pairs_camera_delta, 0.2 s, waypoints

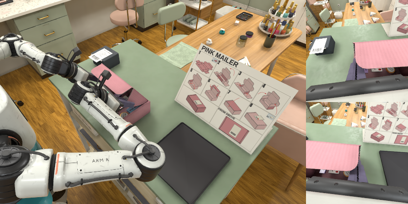R -95 8 885, 52 14 84, 65 58 -49, 2. L -242 -104 990, 49 13 86, 73 48 -49, 2. Base. Camera 776, 0 -68 -74

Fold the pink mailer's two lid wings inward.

R: position x=-2 y=+15 z=+6 rotation rx=+4.5 ry=+3.5 rz=-7.0 grip=-2 | L: position x=-7 y=+11 z=+10 rotation rx=+7.3 ry=+4.7 rz=-1.2 grip=-2 | base forward=+0 left=+0 turn_left=+0.0
